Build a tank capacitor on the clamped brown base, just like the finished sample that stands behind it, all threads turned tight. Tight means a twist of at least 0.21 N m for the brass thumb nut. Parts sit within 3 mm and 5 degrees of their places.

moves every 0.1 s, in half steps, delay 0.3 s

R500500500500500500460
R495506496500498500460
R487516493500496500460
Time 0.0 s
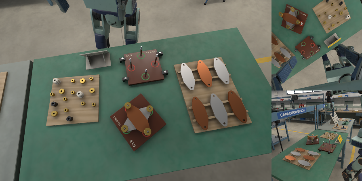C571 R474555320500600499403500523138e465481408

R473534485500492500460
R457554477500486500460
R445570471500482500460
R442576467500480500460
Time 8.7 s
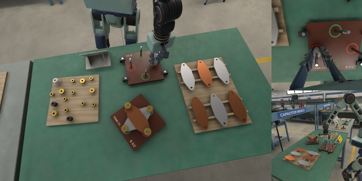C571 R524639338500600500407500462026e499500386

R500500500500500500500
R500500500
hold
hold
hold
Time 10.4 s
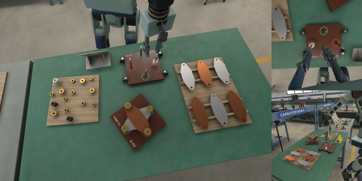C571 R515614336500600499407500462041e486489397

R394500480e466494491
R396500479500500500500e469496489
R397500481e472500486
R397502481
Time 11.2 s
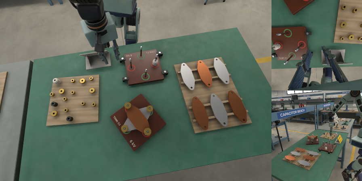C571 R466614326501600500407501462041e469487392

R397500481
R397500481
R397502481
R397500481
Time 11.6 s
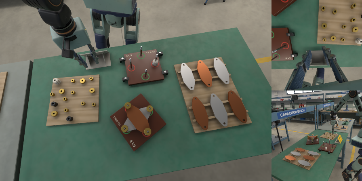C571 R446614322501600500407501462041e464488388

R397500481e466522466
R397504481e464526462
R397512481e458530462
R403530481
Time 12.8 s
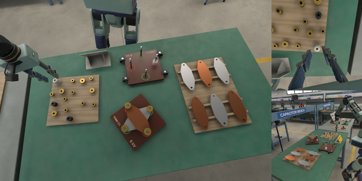C571 R395631312500600500407500462041e439507365

hold
R499510498
R497522500
R497532500
R500536500
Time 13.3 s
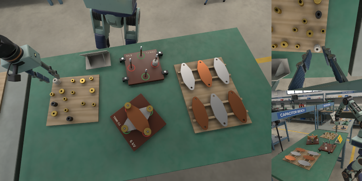C571 R395631313500600500407500462041e439507365

R500532500
R500524500
R500512500
hold
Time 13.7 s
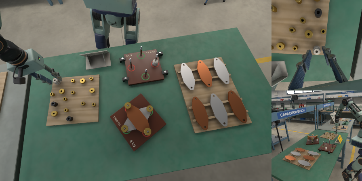C571 R395639312500600500407500462041e437511362

hold
hold
R500500500500500500460
hold
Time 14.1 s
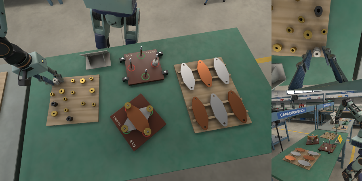C571 R395641312500600500407500462041e437512361

hold
hold
hold
hold
R500492500
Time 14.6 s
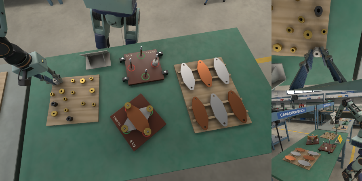C571 R395641312500600500407500462027e437512361

R500478500
R500454500
R503426500e522466526
R517410502
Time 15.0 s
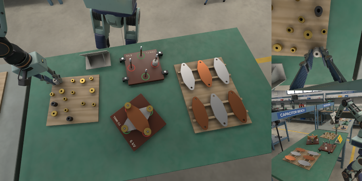C571 R395640312500600500407500462026e437510362

R539408505
R561422511
R583444517
R599470520
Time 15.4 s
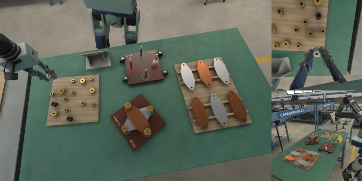C571 R397623313500600499407500462026e444501370

R604488521
R604496521
R606498520
R606500520
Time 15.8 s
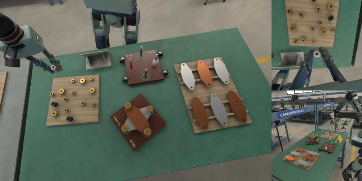C571 R413613316500600499407499462026e452494378

R604500521
R604500521
R606500520e536490528
R607500521
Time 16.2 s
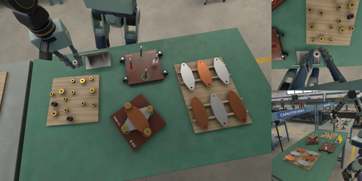C571 R439613321500600500407500462026e462488388

R605500523
R603500519
R606500520
R597500519
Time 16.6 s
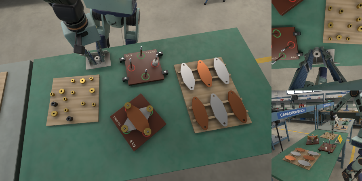C571 R460613326500600500407500462026e468486393

R583502517
R561506511
R538510506
R518510504
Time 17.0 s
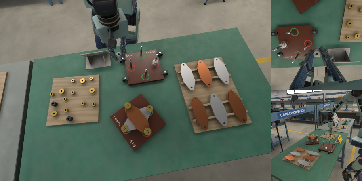C571 R483613330500600500407500462026e474486396

hold
hold
hold
R499508498
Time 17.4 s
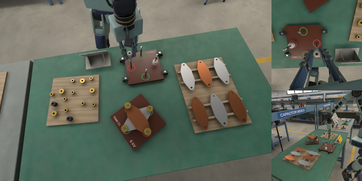C571 R493615332500600500407500462026e477486396

R498518497
R499520498
R500520500
R500532500
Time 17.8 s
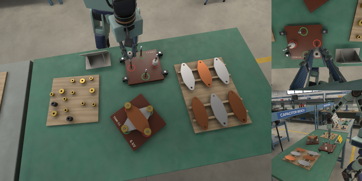C571 R492615332500600500407500462026e477487396

R499546498
R499556498
R500558500
R500556500e521524469
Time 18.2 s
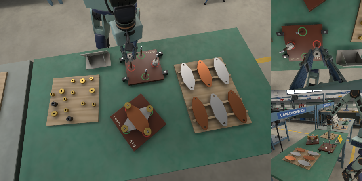C571 R492622332500600500407500462026e480490390

R500552500
R500536500
R498520501
R498508501
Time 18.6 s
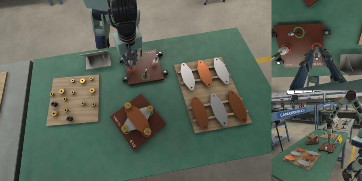C571 R492635332500600500407501462026e484495383

hold
R500500500498500501500
hold
hold
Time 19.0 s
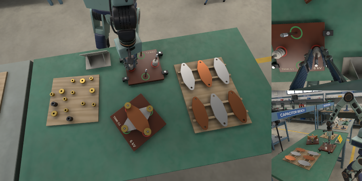C571 R492639332501600500407501462026e484497381

R500500500500500500511
hold
hold
hold
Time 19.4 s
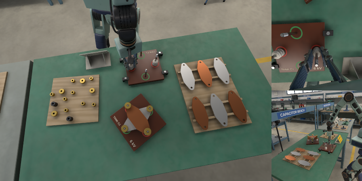C571 R492639332500600499407500462026e485497381

hold
hold
R500486500
R500466500
R500438500
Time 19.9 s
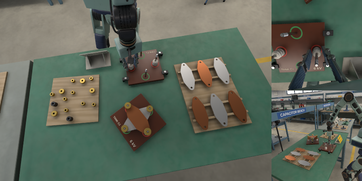C571 R492639332500600499407500462038e485497381

R500416497
R490406487
R475416477503500500496
R450446455
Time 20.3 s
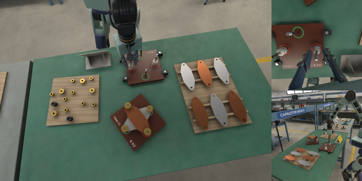C571 R492631332500600499407500462038e483493386

R430480435
R420498425
R419502426
R420500428
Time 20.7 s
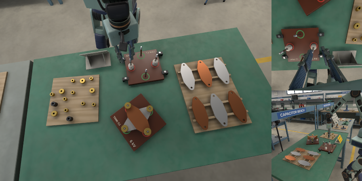C571 R484614324500600500407500462034e475489390

R421500427
R419500424e480534445
R419502426e479536446
R419502426
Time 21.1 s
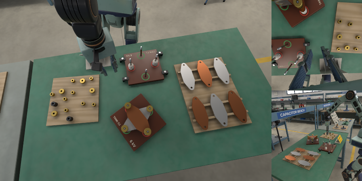C571 R467613308500600501407500462034e471495378

R419500426
R420500425
R421502427
R421508427
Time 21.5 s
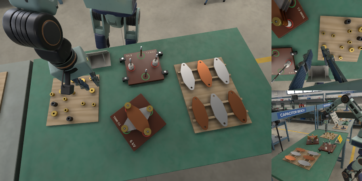C571 R449614292500600501408501462034e464504365

R423516428
R429536433
R439556443
R458568462
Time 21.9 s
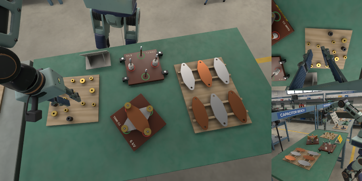C571 R433614277500600501407500462034e457514356

R480570480
R494554492
R500532497
R502514499
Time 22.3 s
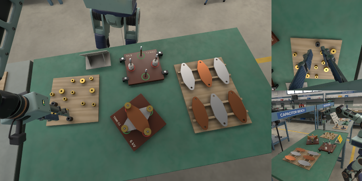C571 R419627265500600501407501462034e446536345

hold
hold
hold
R503508500
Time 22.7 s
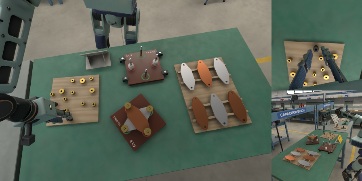C571 R419633264500600500407500462034e446538344

R503516500
R503526500
R501530502
R501528502
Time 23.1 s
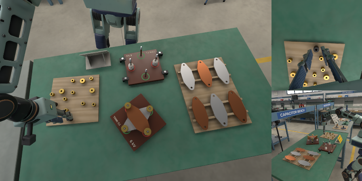C571 R419634264500600500407500462034e446538344

R500518500
hold
R500502500
hold
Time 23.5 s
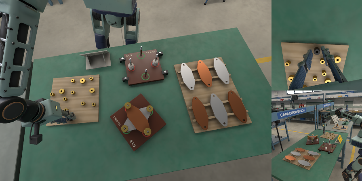C571 R420640265500600500407500462034e446541343

hold
R498500501500500500467
hold
R500500500
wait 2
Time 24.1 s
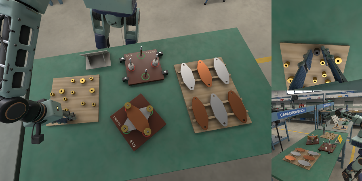C571 R420641265500600500407500462034e446541343

hold
hold
hold
hold
hold
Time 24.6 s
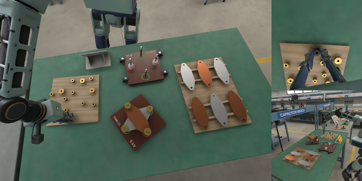C571 R420641265500600500407500462021e446541343

R500494500
R500480500
R500456500e509478508
R503428500e509466511
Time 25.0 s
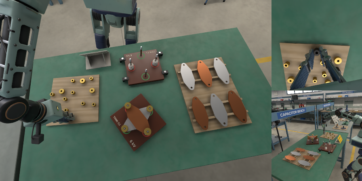C571 R420641265500600500407500462021e446541343

R512412506e513452517
R527406515e522438526
R549418528e536428533
R569442541e548426539
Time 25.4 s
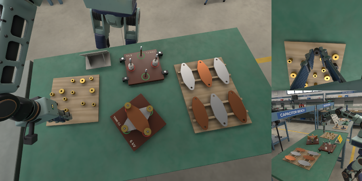C571 R420632265500600500407500462021e447536345

R582466548
R588482553
R591492554
R591498554
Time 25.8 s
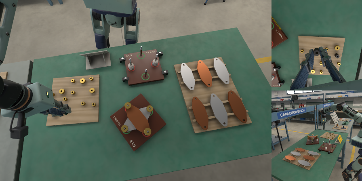C571 R430615270500600499407500462021e454520352

R591500554
R590500555
R591500554
R591498554
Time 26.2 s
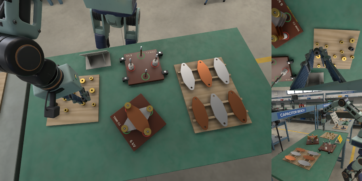C571 R450612282500600499407499462021e465508362

R590498552
R590500552
R590500552
R590500552e536484540
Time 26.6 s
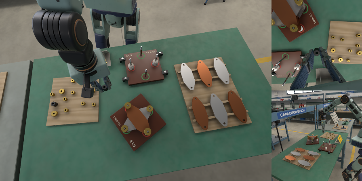C571 R470612294500600499407500462021e474500371

R590500552
R591500554
R582502548
R569508541
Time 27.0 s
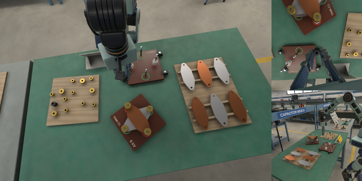C571 R490612306500600499407500462021e481496380

R549516528
R527520515
R509516506
R500508500
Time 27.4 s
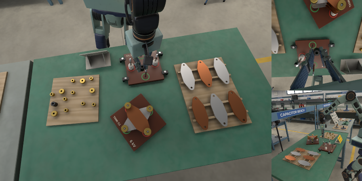C571 R509614317500600500407500462021e488495387

hold
hold
hold
R501508502
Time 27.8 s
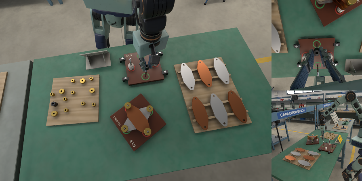C571 R511617318500600500407500462021e489495386

R500516503
R500518503
R500518500
R500528500
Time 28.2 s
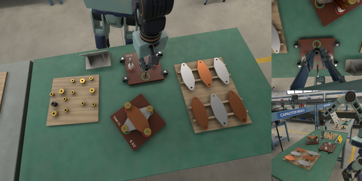C571 R511618318500600500407500462021e489496386

R500540500
R502550499
R500554500
R500554500
